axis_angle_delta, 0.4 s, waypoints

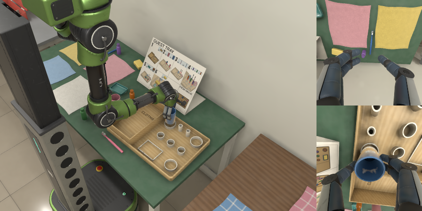R 459 -232 105, 0 0 -100, -94 -34 0, 49, tips 0 -34 145, 12 32 147, -12 33 147. L 571 525 282, 0 0 -100, 5 100 0, 40, tips 0 29 146, 12 -28 146, -12 -28 146. Base. Camera -362 -972 1312, 49 49 -72, 72 -70 0

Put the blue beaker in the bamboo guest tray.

right position: 0.0 -0.1 -0.5; rotation: -0.02 -0.92 -0.39 0.1; gripper: 3.4; thumb: 0.0 1.2 -0.2; index: 0.0 -1.1 -0.2; middle: 0.0 -1.1 -0.2
left position: 0.0 0.0 0.0; rotation: -0.42 -0.91 0.08 0.1; gripper: 4.0; thumb: 0.0 0.0 0.0; index: 0.0 0.1 0.0; middle: 0.0 0.1 0.0
base: 0.0 0.0 0.0
